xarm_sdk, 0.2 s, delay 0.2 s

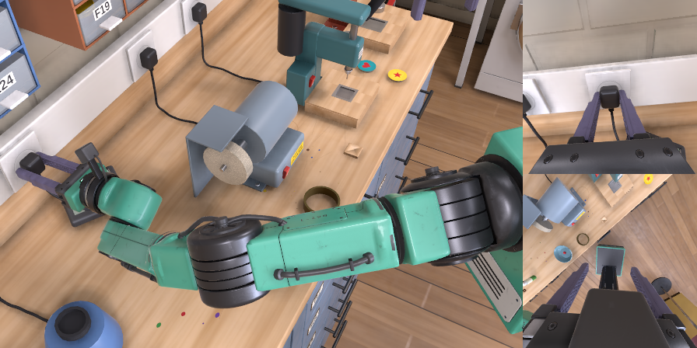R 385 31 414, 0 0 -100, 0 -100 0, 80. L 503 700 150, 70 70 -11, 71 -71 -1, 33. Camera -245 511 866, 64 -20 -75, -29 -96 0
right.set_servo_cartesian([385.2, 31.5, 414.2, -179.9, -0.1, 0.0])
right.set_gripper_position(850)
left.set_servo_cartesian([502.9, 700.1, 149.7, -175.7, -83.8, 40.7])
left.set_gripper_position(350)

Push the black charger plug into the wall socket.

right.set_servo_cartesian([390.9, 36.0, 412.4, -180.2, 0.2, -0.1])
left.set_servo_cartesian([503.6, 700.3, 151.2, -180.9, -84.3, 46.2])
left.set_gripper_position(246)
